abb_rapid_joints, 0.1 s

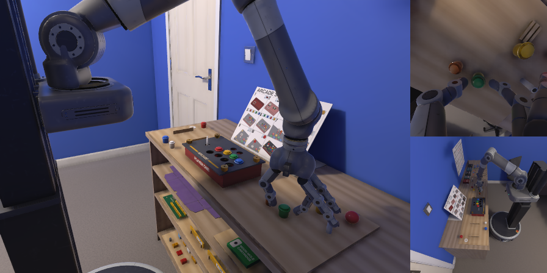R joints 20 57 -20 100 28 34 -10, 493 -321 51, 0 0 -100, 46 -89 0, 45, tips 0 -35 176, 30 125 157, 0 33 178, -30 124 157. Torso joints 870. Base. Camera -5 -688 477, 49 79 -36, 85 -53 1
MoveAbsJ [20.2,57.1,-20.5,100.4,27.6,34.2,-10.3], vmax, fine, tool0;
g_MoveTo 44.8;
Set_thumb [0.0,-35.2,175.7];
Set_index [30.3,124.7,156.9];
Set_middle [0.0,32.9,177.9];
Set_ring [-30.3,124.4,157.1];
Set_torso [869.9];
Set_base [0.0,0.0,0.0];

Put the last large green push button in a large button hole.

MoveAbsJ [20.5,57.7,-20.1,100.0,27.7,33.8,-10.7], vmax, fine, tool0;
g_MoveTo 35.6;
Set_thumb [0.0,-30.7,175.7];
Set_index [30.3,124.6,156.6];
Set_middle [0.0,28.7,177.9];
Set_ring [-30.3,124.5,156.6];
Set_base [0.1,0.0,0.0];
